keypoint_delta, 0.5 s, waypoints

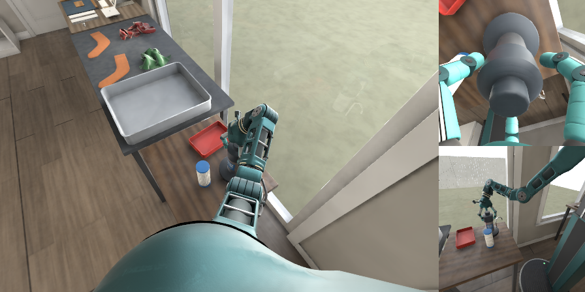R 75 710 475, 0 100 0, 90 0 -44, 85, tips 0 -51 152, 44 25 152, -44 26 152. Base. Head -14 55. Camera 875, 0 82 57, 100 0 0

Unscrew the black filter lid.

R499501500585500549414499452t500505500i496497500m504497500 B500500500
